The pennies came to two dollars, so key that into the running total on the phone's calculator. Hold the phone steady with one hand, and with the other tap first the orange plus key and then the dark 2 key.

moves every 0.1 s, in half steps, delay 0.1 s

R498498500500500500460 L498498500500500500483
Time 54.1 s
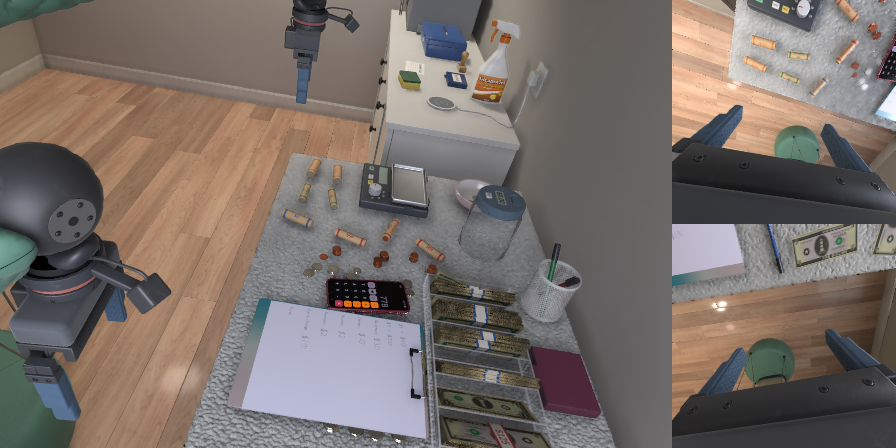C538 R449613324500600500499500400110e372574225 L494598486500600500499500400110e394559563

R506498508500500498460 L504500493
R518502519503498495460 L513504479
R538508538505496489460 L529510458500498500500
R557512555508496485460 L542518436
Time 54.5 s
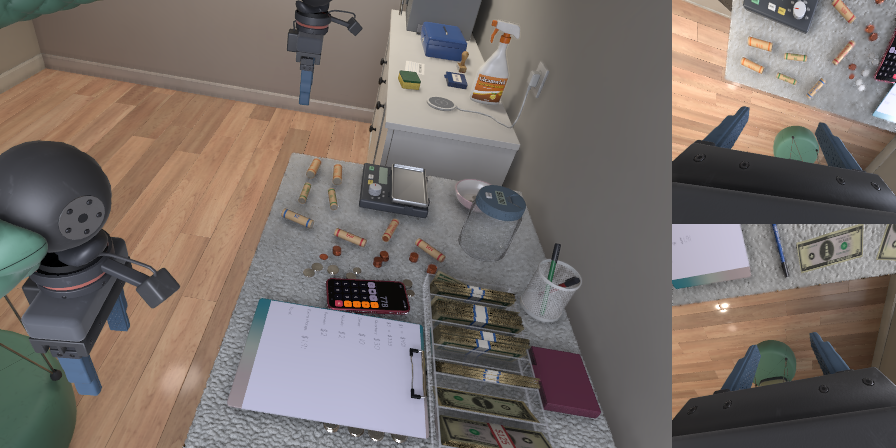C538 R452614327503600501500501400067e374575226 L496599483500600500499500400093e396559561

R570514569511494482460 L552526422500498500500e572504425
R574516569511494480466 L555528419e571506421
R572516569510494478500 L552526420500498498500e567510420
R569514570510496478500 L550528422e566516417
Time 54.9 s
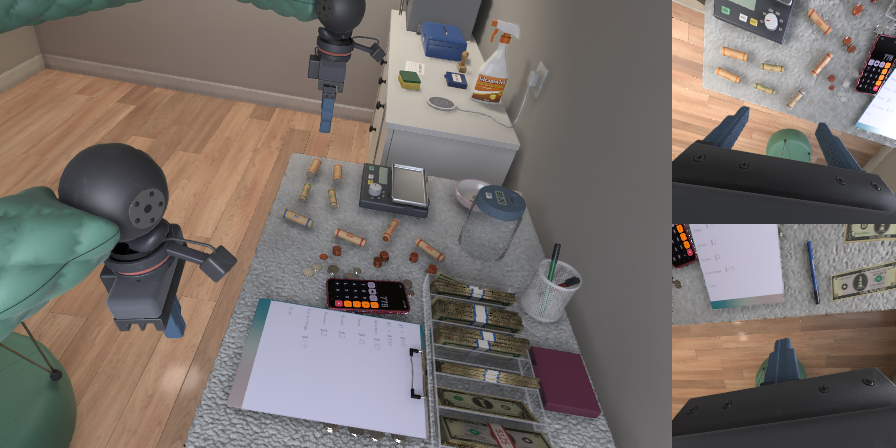C538 R468618341515598509505508400000e385577233 L508605466499600500501500400093e408559548

R571516573512494478500 L551530420499498498500e565520413
R573520573512494478500 L554534421499496498500e564522407
R572522569511494480500 L553538425e558524407
R572522569511494480500 L552538424500498500500e555528402
